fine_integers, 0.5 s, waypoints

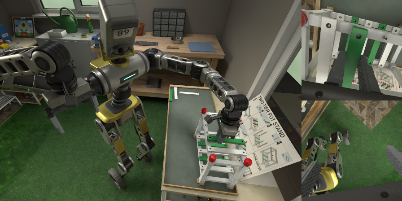R 247 -319 474, 0 0 -100, 0 -100 0, 110. L 580 103 259, 0 -1 -100, -59 81 0, 21. Base. Camera 651 -405 844, -53 54 -66, 72 69 -1
24702,-31857,47384,-31412,-3,-9,11000,57968,10287,25890,9724,-29824,67,2096,0,0,0

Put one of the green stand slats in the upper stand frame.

24698,-31840,47375,-31412,-2,-7,11000,57791,10289,24268,9860,-29811,194,0,1,-2,-4
